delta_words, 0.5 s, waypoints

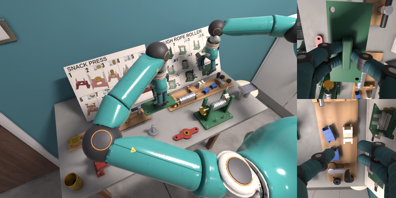R 285 585 705, -1 100 0, -43 0 90, 34, tips 0 -26 145, 12 25 147, -12 25 147. L 17 521 439, 1 100 3, -41 -2 91, 8, tips 0 13 145, 12 -12 146, -12 -12 146. Base. Camera 726, -4 75 66, 100 5 0

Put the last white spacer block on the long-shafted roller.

R left 1 down 94 away 3 cw 1 open 1t500500500i500500500m500501500 L up 1 close 8t500476487i500522489m500522489 B500500500
